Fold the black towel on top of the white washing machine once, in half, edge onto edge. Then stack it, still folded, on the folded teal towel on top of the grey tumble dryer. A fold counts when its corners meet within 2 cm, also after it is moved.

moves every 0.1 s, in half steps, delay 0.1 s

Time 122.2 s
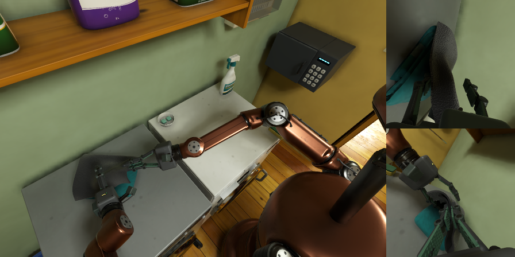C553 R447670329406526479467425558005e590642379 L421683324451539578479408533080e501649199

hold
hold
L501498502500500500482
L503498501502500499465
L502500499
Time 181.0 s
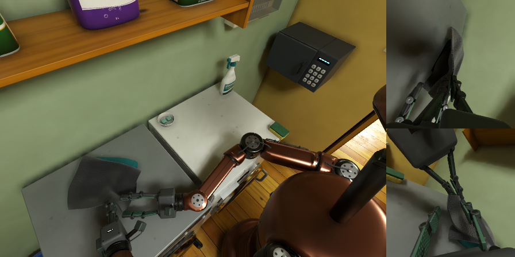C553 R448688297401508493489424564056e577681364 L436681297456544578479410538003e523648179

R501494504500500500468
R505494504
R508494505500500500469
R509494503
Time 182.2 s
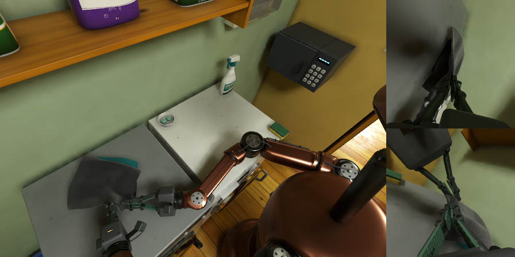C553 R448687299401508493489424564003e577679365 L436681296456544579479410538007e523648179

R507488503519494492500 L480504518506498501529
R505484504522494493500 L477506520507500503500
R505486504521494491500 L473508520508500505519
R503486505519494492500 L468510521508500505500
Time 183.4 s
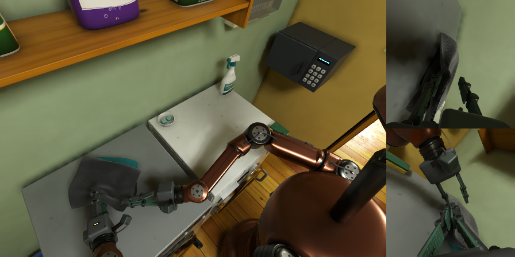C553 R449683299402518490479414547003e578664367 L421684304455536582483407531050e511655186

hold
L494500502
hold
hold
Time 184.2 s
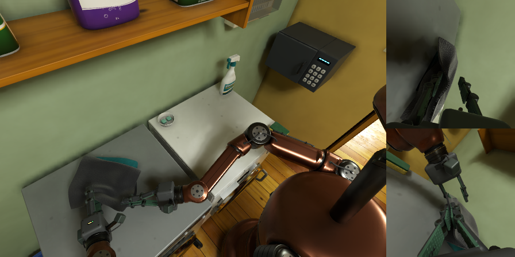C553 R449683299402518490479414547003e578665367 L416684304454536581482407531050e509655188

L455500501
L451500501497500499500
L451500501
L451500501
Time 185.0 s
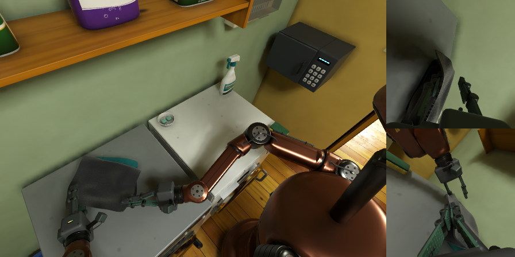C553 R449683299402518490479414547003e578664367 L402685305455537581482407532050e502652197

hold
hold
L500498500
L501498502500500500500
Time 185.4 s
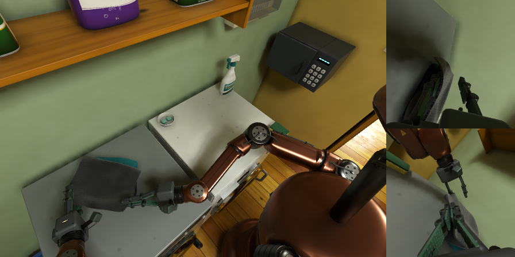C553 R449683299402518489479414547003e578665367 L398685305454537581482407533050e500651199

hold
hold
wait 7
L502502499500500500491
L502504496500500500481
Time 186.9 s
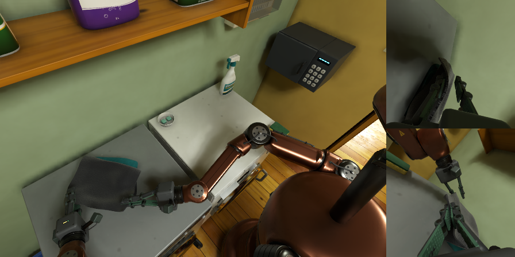C553 R449683299402518489479414547003e578665367 L399686304455538581482407533023e500651199

L506510494
L506508494500500500484
L506510494
L504508495
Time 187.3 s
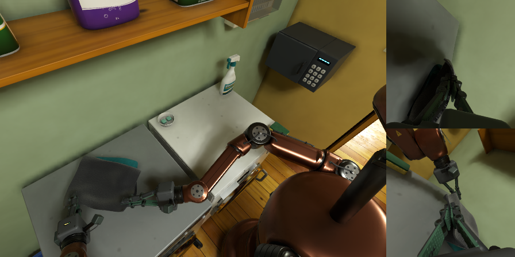C553 R449683299402518489479414547003e578665367 L399688303455538581481407533004e501652198

hold
hold
L502500499
hold
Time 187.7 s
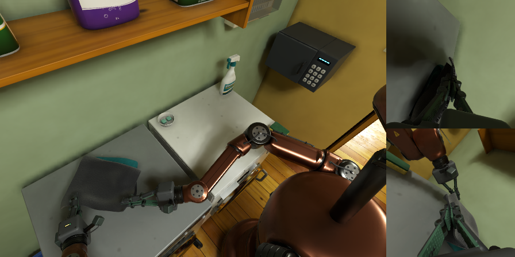C553 R449683299402518490479414547003e578665367 L399689303455538581481408533003e501653198

hold
hold
hold
R502488511498500501500 L501482509493502500500
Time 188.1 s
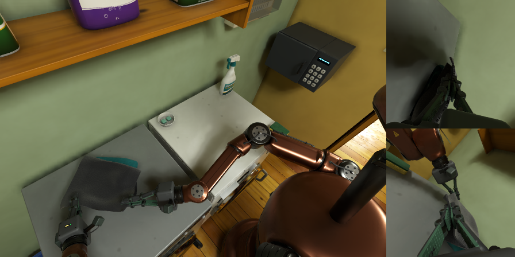C553 R449683300402518490479414547003e578665367 L399689302455538581481408533003e501653198

R501476523495502503500 L502464518488502500500
R503458541490502507500e515492531 L503440529481502500500
R503448553488502508500e517494537 L502426537476500499500
R504438562486504507500e520492542 L503416541471500500500
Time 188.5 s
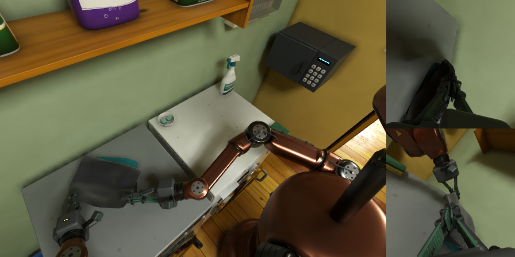C553 R449680303402516490481415549003e579664369 L400684305455542579482409538003e500652199

R504434564486504507500e523490542 L501414545471500500500e473464558
R505430566486504507500 L501414549470500498500
R506428568486504507500 L502412554471498500500
R506424570486504507500 L503410563471498500500
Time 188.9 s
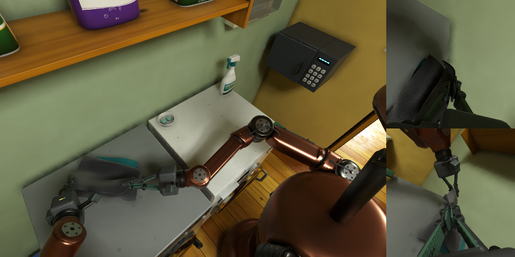C553 R450670313401512491485418556003e582663376 L400671312456553572482416551003e497646207

R507424572484504505500 L506410568471498500500
R507424569486504504500 L507410569474498500500
R506426568486504504500e525470531 L507414569474500500500
R507428565488504503500 L507418569478500500500
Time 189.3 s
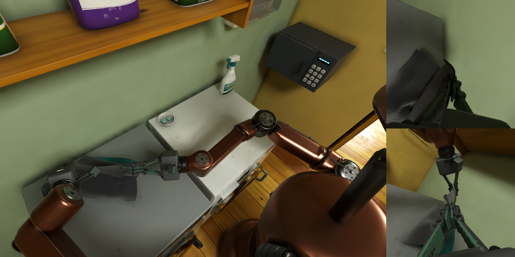C553 R451659323401508492488423562003e586660382 L401658322456563563481424563003e493638221

R506430563488504503500 L506420568481500500500
R507430562488502503500 L506422568484498501500
R508432559488502503500 L508424567487498502500
R506438553488502503500 L509432561488500500500
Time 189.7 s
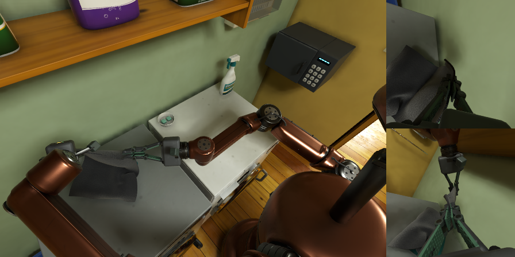C553 R451648333400506493491427567003e590655386 L401646332456570557481431570003e492630238

R505450544489502502500 L508444552489500502500
R504468528 L506462534
R502482513 L502480518496500501500
hold
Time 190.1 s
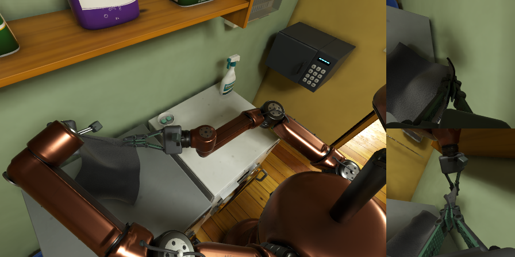C553 R452641340400505493492430571003e593652389 L402638340455572553482435574003e493626253

L501496502500500500500
hold
hold
hold
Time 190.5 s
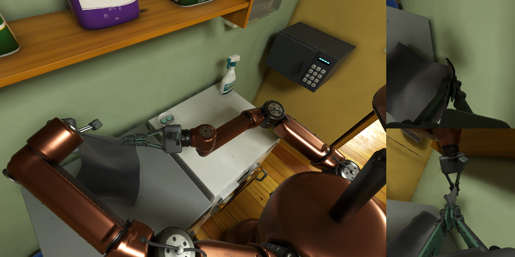C553 R452640340400505494492430571003e593652389 L402637341455572553482435574003e493625255

hold
hold
hold
hold
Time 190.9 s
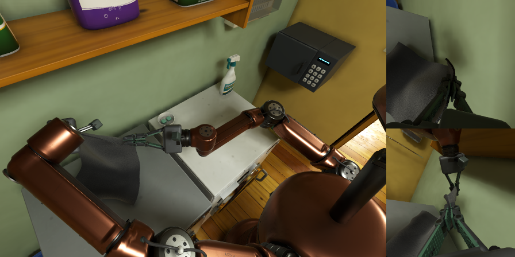C553 R452640340400505494492430571003e593652389 L402637341455572553482435574003e493625255

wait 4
L502498499
hold
R503494501 L501492497
R504480502502500499500 L502480496507500500500
R504462502504500499500 L503462493512500500500
R505446504 L503448491519500500500
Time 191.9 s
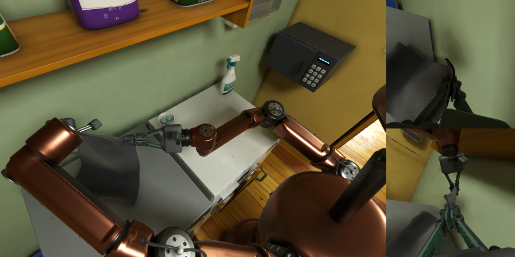C553 R452639340400505493492430571003e593652389 L402636340455572554481434573003e493625255

R505436504506500498500e515432486 L504436488522500500500
R505432504506500498500 L502434489524500501500e506492472
R505430504509500499500 L503432491527500501500
R505428504507500500500 L504430488527500501500
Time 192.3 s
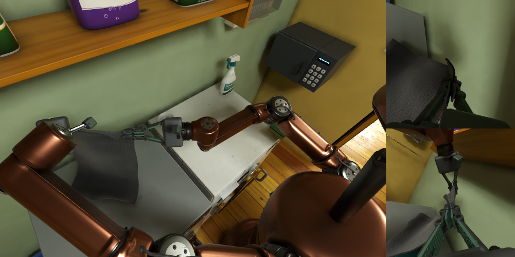C553 R452630341400506493491428568003e595643387 L402627339455565561481426565003e493625252

R506430506507500500500 L504432488527500501500
R505436504507500500500 L503438491524500501500
R505446504 L502450492519500500500
L503466493
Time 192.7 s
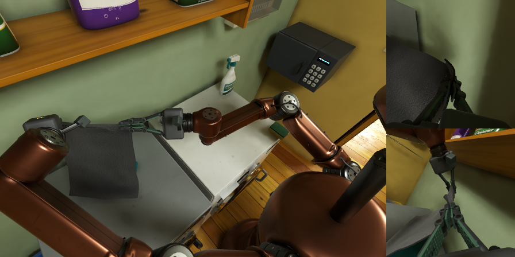C553 R453620341400506493491425565003e598634384 L403617337455556569481418555003e494624248

R503482501 L502480496507500500500
hold
R501496502
hold
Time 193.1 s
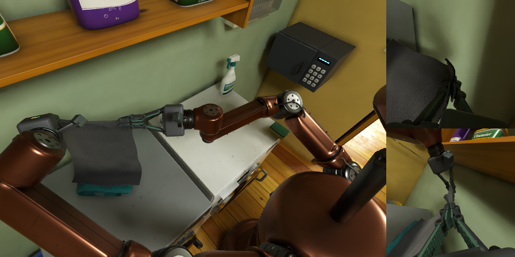C553 R453617341400506494491424565003e598630383 L403614337455554572481416551003e494624247

hold
hold
hold
hold
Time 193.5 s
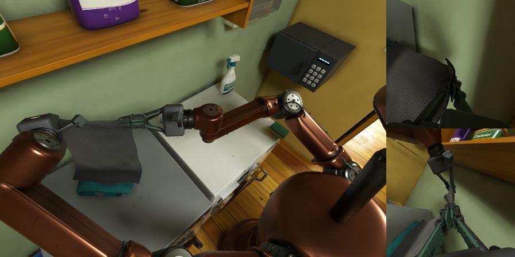C553 R453617341400506494491424565003e598630383 L403614337455553572481416551003e494624247

hold
hold
hold
hold
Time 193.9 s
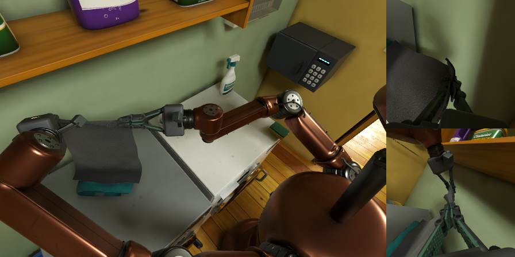C553 R453617341400506494491424565003e598630383 L403614337455553572481416551003e494624247

hold
hold
hold
hold
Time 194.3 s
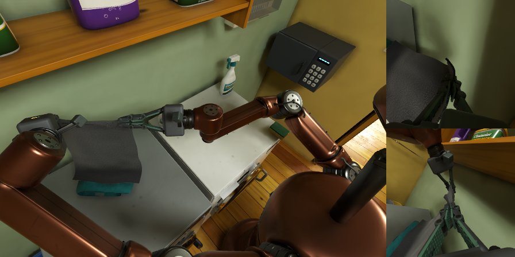C553 R453617341400506494491424565003e598630383 L403614337455553572481416551003e494624247

hold
hold
hold
hold
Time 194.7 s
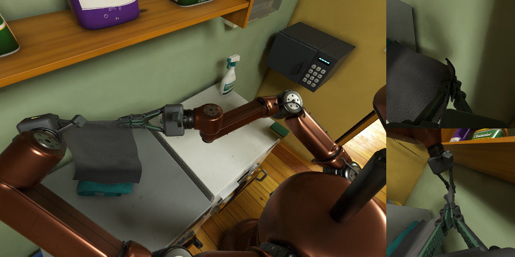C553 R453617341400506494491424565003e598630383 L403614337455553572481416551003e494624247

hold
hold
hold
hold
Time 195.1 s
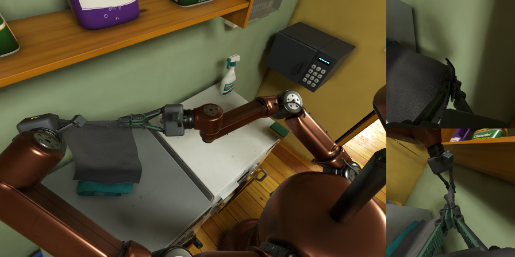C553 R453617341400506494491424565003e598630383 L403614337455553572481416551003e494624247

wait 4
R502488496 L501488494503500501500
R502478492503500501500 L501476490504498499500
R502462482 L502460482507498500500
R502450475 L504448476510500501500
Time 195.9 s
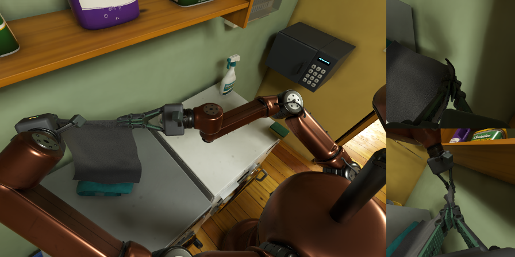C553 R453615341400506493491424564003e598629382 L403613336455553572481416550003e494624247

R504442469502502499500 L505442471513500501500
R503440465e504448452 L503442465513500501500
R503448457e502454451 L501448458510500501500
R503458453e498462453 L502458451507500500500
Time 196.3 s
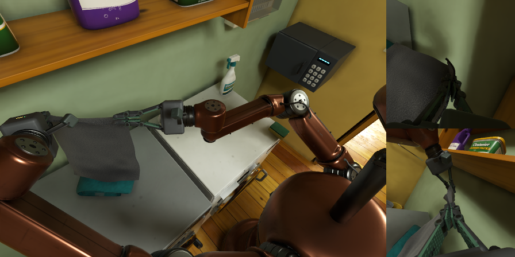C553 R453607336400507494491424564003e599623377 L403604331455548575481413545003e495623246

R502470448e494474458 L502470448
R503480446501500502500e490482463 L502480444500500500500
R504486440 L502486441
R504490440 L502490441497500499500
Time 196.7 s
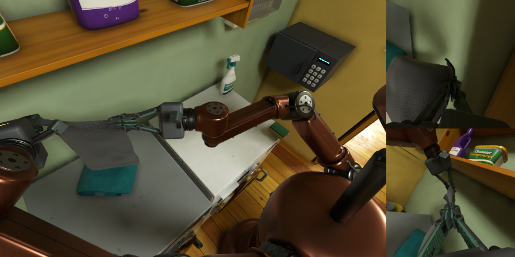C553 R453602329400507494491423564003e598618370 L403600324455547576481412543003e495622244

R502492441 L503492443496500501500
R501496440 L504492440
R502496441 L504494440
R504494440 L502494441497500499500
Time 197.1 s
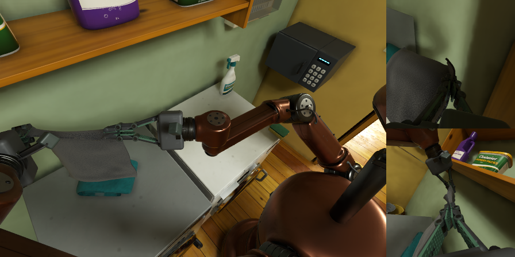C553 R453601320400506494491423564003e596617365 L403599315455548575482413545003e496622240

R503494446 L502494448497500499500
R504494455 L503494457
R503498472 L503496472
hold
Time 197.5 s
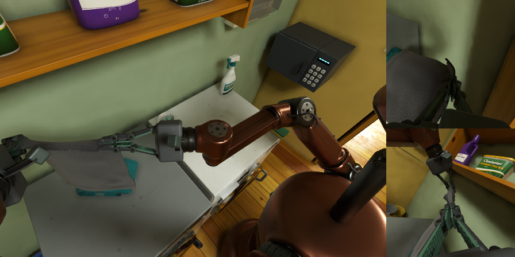C553 R453601311400506494491423564003e595616360 L403598307455549574481413546003e497622237

hold
hold
R503498498
hold
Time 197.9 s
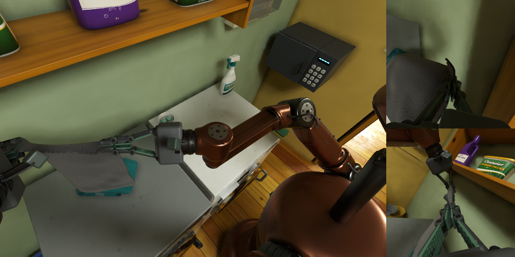C553 R453601310400506494491423564003e594616359 L403598305455549574481413546003e497622236

hold
hold
hold
hold
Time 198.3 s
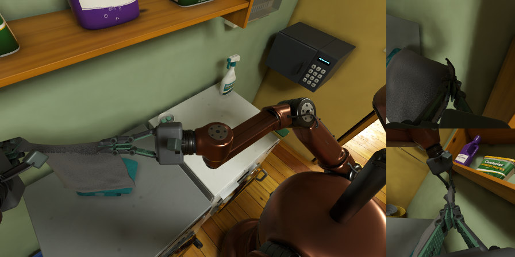C553 R453601310400506494491423564003e594616359 L403598305455549574481413546003e497622236

hold
hold
hold
hold
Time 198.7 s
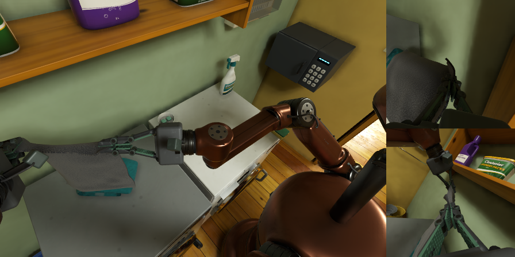C553 R453601310400506494491423564003e594616359 L403598305455549574481413546003e497622236

hold
hold
hold
hold
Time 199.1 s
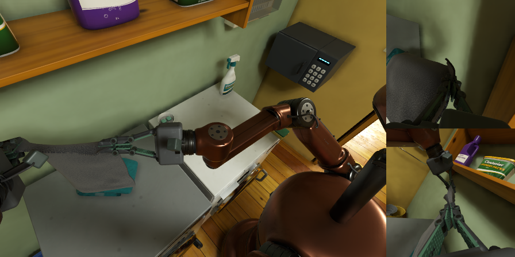C553 R453601310400506494491423564003e594616359 L403598305455549574481413546003e497622236

hold
hold
hold
hold
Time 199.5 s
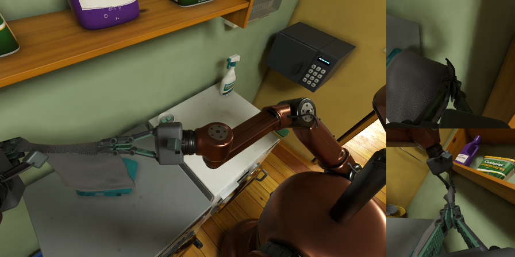C553 R453601310400506494491423564003e594616359 L403598305455549574481413546003e497622236

hold
hold
hold
hold
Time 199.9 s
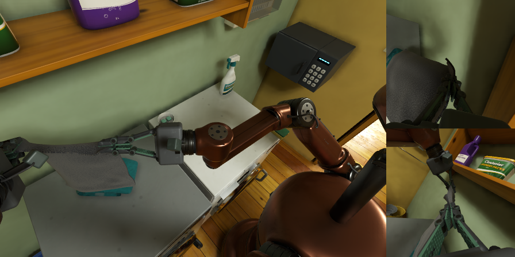C553 R453601310400506494491423564003e594616359 L403598305455549574481413546003e497622236

hold
hold
hold
hold
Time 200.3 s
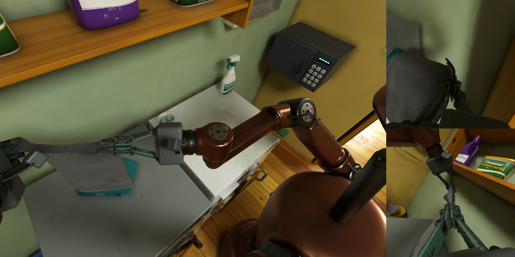C553 R453601310400506494491423564003e594616359 L403598305455549574481413546003e497622236

R502508503 L503508501
R502518506 L502518503498500501500
R502526511 L503526508
R502530513498500501500 L502530513
